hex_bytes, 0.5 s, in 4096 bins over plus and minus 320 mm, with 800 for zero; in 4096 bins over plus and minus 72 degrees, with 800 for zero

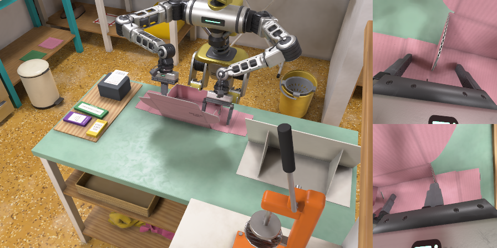R -125 962 1197, -10 95 -28, -93 1 37, 0. L 107 1044 1126, -19 87 -46, -93 0 38, 110. Base. Camera 1062, -2 69 72, 100 2 0

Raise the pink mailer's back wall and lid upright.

7C1803818800800800FFF800800800800800800000800800800
